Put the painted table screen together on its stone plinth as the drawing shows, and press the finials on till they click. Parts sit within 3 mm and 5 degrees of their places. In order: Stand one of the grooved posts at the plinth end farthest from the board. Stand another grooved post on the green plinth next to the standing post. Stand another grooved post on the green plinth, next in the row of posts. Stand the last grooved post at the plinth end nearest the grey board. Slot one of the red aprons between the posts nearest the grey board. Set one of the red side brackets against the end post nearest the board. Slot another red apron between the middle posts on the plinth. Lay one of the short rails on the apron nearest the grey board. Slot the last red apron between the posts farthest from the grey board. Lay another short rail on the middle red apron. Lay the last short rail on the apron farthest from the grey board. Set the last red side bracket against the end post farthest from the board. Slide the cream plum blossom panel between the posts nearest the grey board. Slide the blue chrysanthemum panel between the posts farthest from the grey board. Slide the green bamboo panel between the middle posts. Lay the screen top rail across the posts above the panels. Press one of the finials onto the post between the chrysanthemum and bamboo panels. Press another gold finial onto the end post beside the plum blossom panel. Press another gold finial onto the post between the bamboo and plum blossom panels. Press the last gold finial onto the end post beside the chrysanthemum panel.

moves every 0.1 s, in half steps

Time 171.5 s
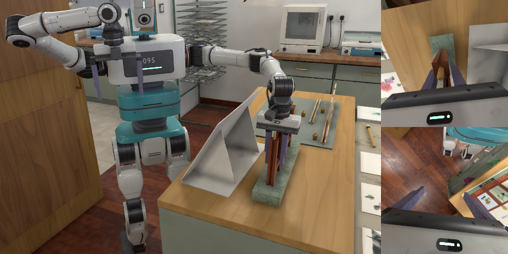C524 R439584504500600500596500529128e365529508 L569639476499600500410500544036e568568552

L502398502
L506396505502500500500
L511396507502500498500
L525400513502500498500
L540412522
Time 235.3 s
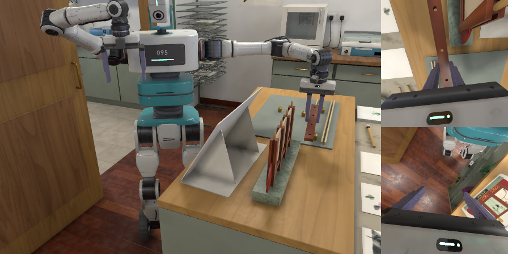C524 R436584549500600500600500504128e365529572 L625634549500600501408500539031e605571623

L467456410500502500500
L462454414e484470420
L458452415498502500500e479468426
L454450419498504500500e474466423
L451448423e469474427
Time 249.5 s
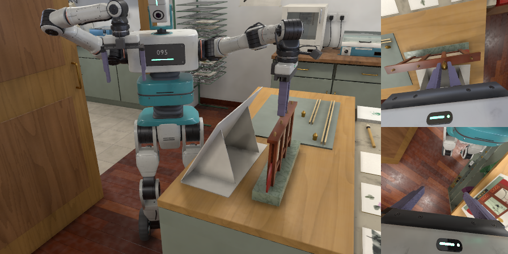C524 R436584549500600500600500504128e365529572 L575600490500600499455499411020e567548564

L502512502
L504522502
L502522502
L500516500
L500514500
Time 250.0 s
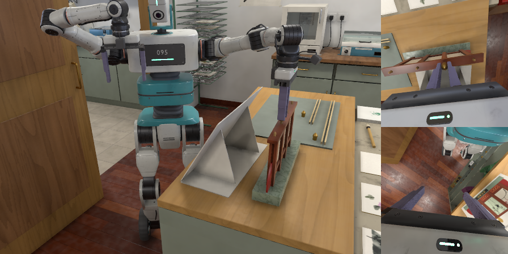C524 R436584549500600500600500504128e365529572 L576604491500600499455499411020e569550565

L500512500
L500508500
hold
hold
hold
L502508500
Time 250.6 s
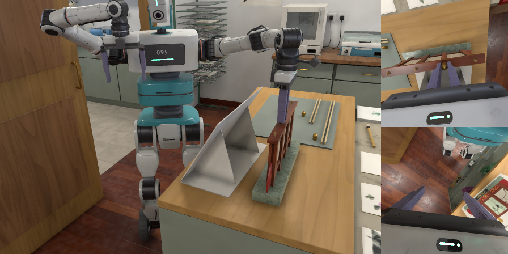C524 R436584549500600500600500504128e365529572 L576606491500600499455499411020e570551565

L502516500
L500522500
L502528500
L502532500
L502534500504500500500
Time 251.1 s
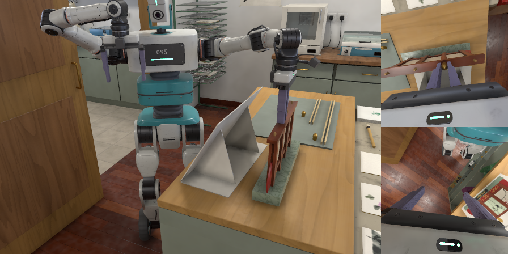C524 R436584550500600500600500504128e365529572 L575606490500600498455498410020e571551566

L504534500
hold
hold
L504518502
L504506502504500500518
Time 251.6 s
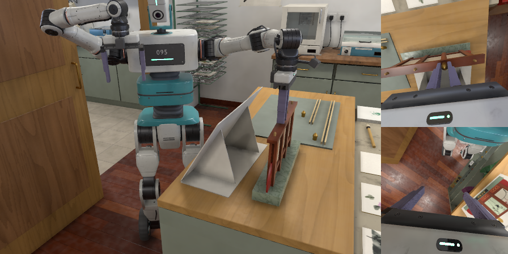C524 R436585549500600500600500504128e365529572 L575606490500600498456498410020e571551565

L502502500
hold
hold
L500494502
L500466500
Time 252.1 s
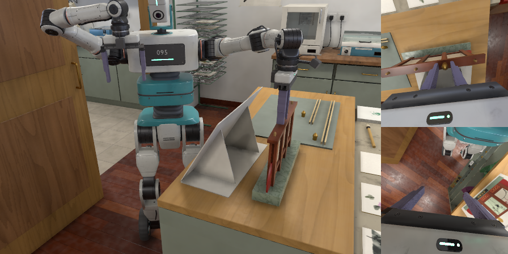C524 R436584549500600500600500504128e365529572 L576606491500600499456499410038e570551565

L504438502500500500506
L520438518
L542456538500496498500
L563486553502494500500
L571512557502496500500
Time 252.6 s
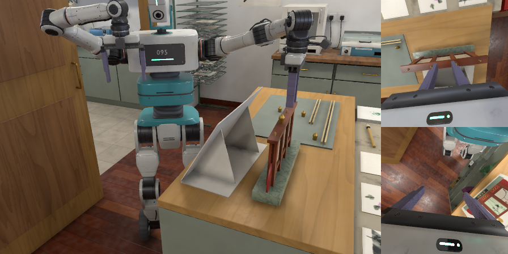C524 R436584549500600500600500504128e365529572 L586595499500600500458500409044e574546570

L569534557500496500500e570512561
L563546555500496500500e562516561
L557558550502496500500
L554566544500496500500
L550572541500496500500
